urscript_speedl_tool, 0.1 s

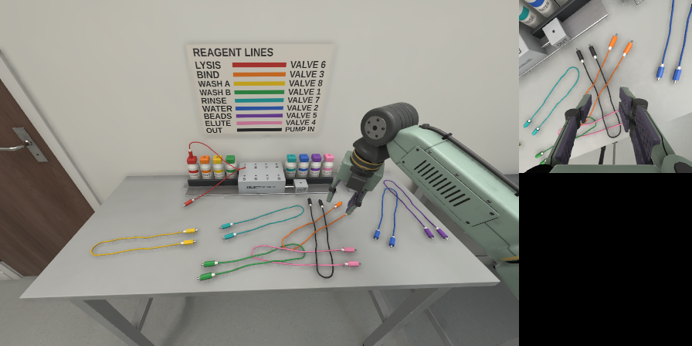R 226 375 393, -5 98 20, 88 14 -45, 45. Base. Head 6 36. Camera 1364, 0 58 81, 100 0 0

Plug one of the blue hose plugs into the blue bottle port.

speedl(in_tool([0.114, 0.231, 0.072, -0.22, -0.33, 0.32]), a=5)
rq_move(159)
set_base([0.000, 0.000, 0.00])
set_head([0.00, 0.00])
